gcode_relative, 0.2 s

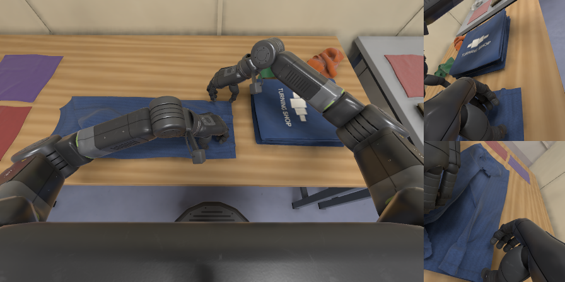R 513 -39 869, 5 1 -100, 16 99 2, 44, tips 15 18 124, 21 76 125, 4 76 126, -13 77 122, -27 78 110. L 334 -5 866, 1 0 -100, -50 87 0, 35, tips 15 -22 125, 21 -72 126, 4 -72 126, -12 -72 122, -28 -74 110. Base. Head 0 60. Camera 74 0 1374, 47 0 -88, 0 -100 0

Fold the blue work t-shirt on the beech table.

T1 G91 G1 X4.9 Y1.7 Z-11.2 A0.0 B0.9 C0.0 S43.9
T2 G91 G1 X-2.7 Y-11.3 Z-10.0 A-0.3 B0.0 C-7.1 S38.9
T2 M100 (thumb) -0.1 0.4 0.0
T2 M100 (index) 0.0 -0.5 0.0
T2 M100 (middle) 0.0 -0.6 0.0
T2 M100 (ring) 0.0 -1.4 0.0
T2 M100 (little) 0.0 -0.5 0.0
